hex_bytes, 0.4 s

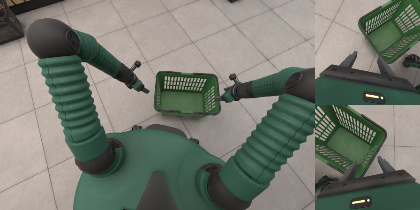R 379 783 371, -9 93 35, 75 -17 64, 73. L -87 768 414, 31 93 21, 62 -3 -79, 73. Base. Camera 1100, 0 93 36, 100 0 0

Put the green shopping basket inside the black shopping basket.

8368A08836B58449AA5D98C783C8AC94E8357405C4800800800
